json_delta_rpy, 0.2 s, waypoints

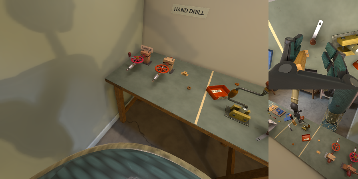R 658 -475 878, -1 0 -100, 56 83 0, 66. Base. Camera 121 37 1389, 60 32 -73, 47 -88 0

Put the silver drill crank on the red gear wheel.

{"arm": {"position": {"x": 1.2, "y": -1.3, "z": -8.4}, "rotation": {"roll": 0.0, "pitch": 0.0, "yaw": -1.9}}}
